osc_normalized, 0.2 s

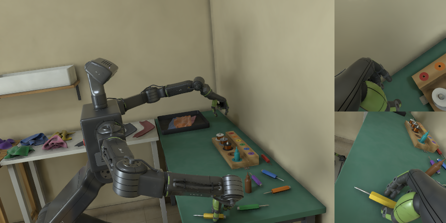R 349 -461 16, -21 16 -96, 46 88 5, 22, tips 15 29 124, 23 64 126, 7 66 125, -10 40 66, -22 39 59. L 675 189 148, 3 -4 -100, -99 16 -4, 25, tips 15 -19 124, 15 -75 125, 6 -43 74, -10 -40 66, -21 -39 60. Base. Camera 55 -1254 663, 20 94 -29, 96 -24 -12

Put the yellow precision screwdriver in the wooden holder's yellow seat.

[0.001, -0.001, 0.003, 0.000, 0.000, 0.000, 0.73, 0.001, 0.017, 0.000, 0.000, -0.031, 0.000, 0.001, -0.016, 0.001, 0.000, 0.000, 0.000, 0.000, 0.000, 0.000, 0.000, 0.000, 0.000, 0.000, 0.000, 0.000, 0.48, 0.000, 0.000, 0.000, 0.000, 0.000, 0.000, 0.000, 0.000, 0.000, 0.000, 0.000, 0.000, 0.000, 0.000, 0.000, 0.000, 0.000, 0.000]
